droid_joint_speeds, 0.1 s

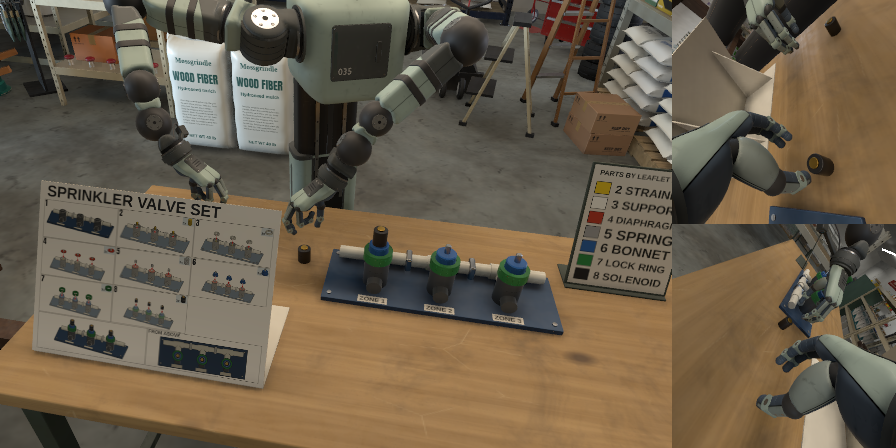R joints 59 119 87 127 30 -20 -132, 238 -390 107, 0 0 -100, 62 78 0, 42, tips 13 12 105, 20 66 106, 5 67 105, -8 33 55. L joints 103 -14 53 89 15 0 -68, 363 -204 93, -1 0 -100, -6 100 0, 42, tips 13 -12 104, 20 -66 105, 5 -67 105, -8 -34 56. Torso joints 802. Base. Camera 1171 -449 707, -76 30 -58, 33 94 4

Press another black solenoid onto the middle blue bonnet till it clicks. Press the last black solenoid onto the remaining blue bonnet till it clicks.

[-0.11, 0.39, -0.49, -0.28, -0.20, -0.45, -0.67, 0.47, 0.000, 0.000, 0.000, 0.000, 0.000, 0.000, 0.000, 0.000, 0.000, 0.000, 0.000, 0.000, -0.02, -0.01, -0.01, -0.02, 0.00, 0.00, 0.00, 0.48, 0.000, 0.000, 0.000, 0.000, 0.000, 0.000, 0.000, 0.000, 0.000, 0.000, 0.000, 0.000, 0.000, 0.000, 0.000, 0.00]
